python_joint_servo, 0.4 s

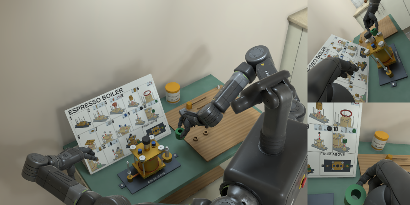R joints 93 56 -115 133 30 -83 147, 430 -218 133, 31 28 -91, 67 -74 -1, 22, tips 15 21 124, 15 72 126, 7 45 63, -10 42 56, -22 42 51. L joints 78 22 -45 31 104 -98 -88, 596 194 208, -3 -28 -96, 10 95 -28, 96, tips 15 12 123, 21 -106 124, 4 -106 125, -13 -107 122, -28 -104 102. Torso joints 291. Base. Camera -147 727 1281, 45 -60 -66, -83 -56 -6
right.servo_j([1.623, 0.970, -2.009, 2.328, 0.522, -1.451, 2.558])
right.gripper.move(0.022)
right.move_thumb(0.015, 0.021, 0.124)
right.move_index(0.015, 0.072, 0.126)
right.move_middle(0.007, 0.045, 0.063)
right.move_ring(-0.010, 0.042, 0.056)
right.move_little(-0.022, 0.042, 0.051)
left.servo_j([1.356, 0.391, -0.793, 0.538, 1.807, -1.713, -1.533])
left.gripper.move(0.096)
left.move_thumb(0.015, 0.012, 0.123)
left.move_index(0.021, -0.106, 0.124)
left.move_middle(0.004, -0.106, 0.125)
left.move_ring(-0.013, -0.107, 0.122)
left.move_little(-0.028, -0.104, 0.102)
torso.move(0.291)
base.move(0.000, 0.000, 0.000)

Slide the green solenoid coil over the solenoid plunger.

right.servo_j([1.596, 0.700, -1.965, 2.201, 0.591, -1.536, 2.655])
right.gripper.move(0.007)
right.move_thumb(0.016, 0.036, 0.121)
right.move_index(0.017, 0.057, 0.122)
right.move_ring(-0.010, 0.043, 0.056)
left.servo_j([1.354, 0.394, -0.792, 0.546, 1.808, -1.713, -1.529])
